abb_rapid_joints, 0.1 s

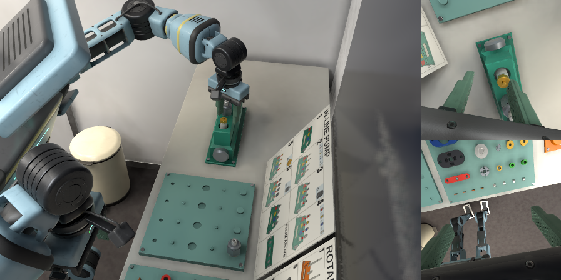R joints 151 52 -86 103 -61 114 -123, 423 -280 378, 0 0 -100, 0 -100 0, 110. L joints 138 51 -111 86 103 -87 -88, 560 361 174, 0 1 -100, -87 49 1, 48. Torso joints 403. Base. Camera 675 -589 982, -13 71 -69, 99 17 -1
T_ROB_R: MoveAbsJ [150.7,52.3,-86.4,102.8,-61.4,114.0,-122.6], vmax, fine, tool0;
T_ROB_R: g_MoveTo 110.0;
T_ROB_L: MoveAbsJ [137.9,51.2,-111.1,85.6,102.6,-87.2,-87.8], vmax, fine, tool0;
T_ROB_L: g_MoveTo 47.9;
Set_torso [403.4];
Set_base [0.0,0.0,0.0];

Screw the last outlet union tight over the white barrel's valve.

T_ROB_R: MoveAbsJ [150.8,52.2,-86.3,102.7,-61.4,114.1,-122.6], vmax, fine, tool0;
T_ROB_L: MoveAbsJ [136.8,45.0,-112.0,85.6,103.9,-84.2,-59.6], vmax, fine, tool0;
Set_torso [402.6];
Set_base [0.0,0.1,0.0];
